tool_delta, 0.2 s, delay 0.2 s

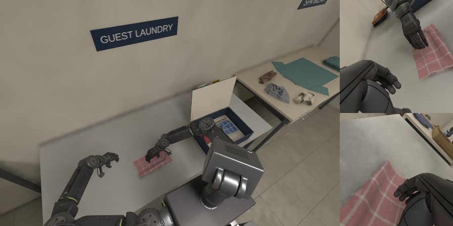R -66 1070 451, 1 100 1, -89 1 -46, 58, tips 13 4 104, 17 74 105, 4 75 105, -10 75 103, -23 76 91. L -304 954 368, 0 100 1, -61 1 -79, 34, tips 13 -16 105, 18 -63 105, 3 -62 105, -11 -63 102, -23 -65 92. Base. Camera 1116, 4 77 64, 100 -5 0

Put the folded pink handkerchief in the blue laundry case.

R504510514499500500499t500501500i500499500m500500500r500500500l500501500 L500500500500500500501t500500500m500500500r500501500l500500499 B500500500
